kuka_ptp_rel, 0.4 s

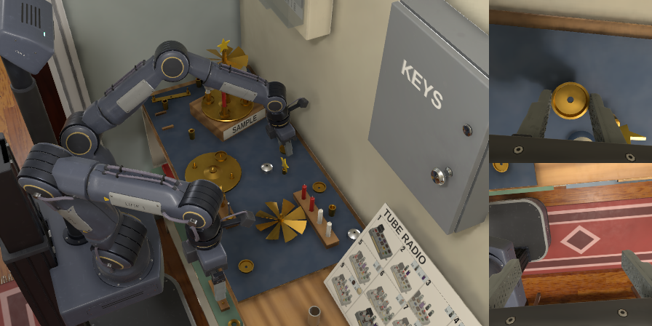R joints 40 -20 2 97 -15 91 -40, 211 -441 338, 0 0 -100, 0 -100 0, 110. L joints -16 61 -4 61 -22 55 25, 644 68 60, 18 -1 -98, 0 -100 1, 40. Torso joints 498. Base. Camera 34 -1103 1386, 26 64 -73, 92 -40 -3

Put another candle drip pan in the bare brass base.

R: PTP_REL {A1 0.00, A2 0.07, A3 0.04, A4 -0.04, A5 -0.01, A6 0.00, A7 0.05}
L: PTP_REL {A1 -3.00, A2 -13.44, A3 -2.64, A4 24.49, A5 -1.99, A6 -10.21, A7 4.94}
L: GRIP(30.6)
